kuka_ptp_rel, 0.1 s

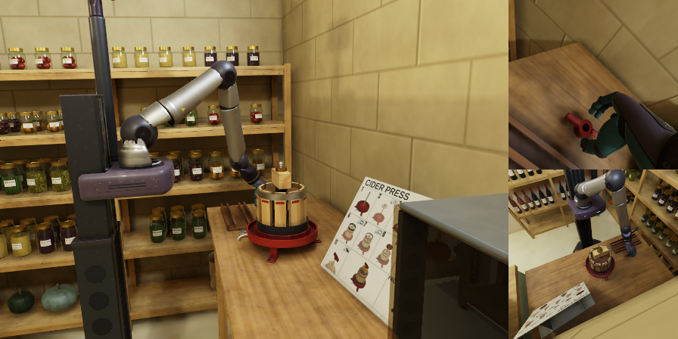R joints -18 59 13 105 -134 29 146, 520 224 49, 0 0 -100, 99 11 0, 47, tips 15 15 124, 24 78 126, 6 78 125, -10 40 66, -21 39 60. Torso joints 813. Base. Camera 199 -1204 515, 19 96 -20, 98 -20 -3

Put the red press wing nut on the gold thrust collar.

PTP_REL {A1 0.33, A2 1.56, A3 0.29, A4 -0.84, A5 -0.98, A6 0.62, A7 0.46}
GRIP(40.7)
SET_thumb({thumb_x 0.2, thumb_y 5.5, thumb_z 0.0})
SET_index({index_x 0.0, index_y -5.8, index_z 0.0})
SET_middle({middle_x 0.0, middle_y -4.9, middle_z 0.0})
